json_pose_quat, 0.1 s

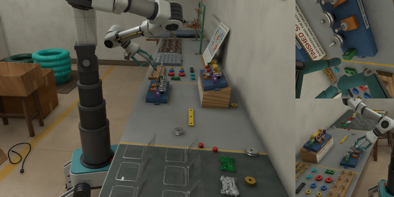R 356 147 106, 71 -6 -70, -25 91 -34, 46, tips 0 -15 200, -38 -22 123, -25 15 200. Base. Camera 102 -1157 544, 15 89 -42, 99 -16 0
{"arm": {"position": [0.356, 0.147, 0.106], "rotation": [0.372, -0.186, 0.903, -0.112], "gripper": 0.046, "thumb": [0.000, -0.015, 0.200], "index": [-0.038, -0.022, 0.123], "middle": [-0.025, 0.015, 0.200]}, "base": [0.000, 0.000, 0.000]}

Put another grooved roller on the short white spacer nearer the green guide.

{"arm": {"position": [0.356, 0.148, 0.110], "gripper": 0.031, "thumb": [0.000, -0.031, 0.200], "index": [0.014, 0.008, 0.197], "middle": [-0.026, 0.015, 0.200]}}
